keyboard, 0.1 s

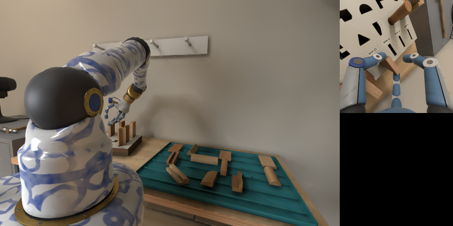R -322 187 912, -65 76 8, -27 -33 91, 47, tips 0 -34 146, 22 13 144, -31 18 146. Base. Camera 314, 0 15 99, 100 -3 0

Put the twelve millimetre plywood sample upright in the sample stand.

> z4 thumb 0 -2 0 index 3 2 0 middle -2 2 0
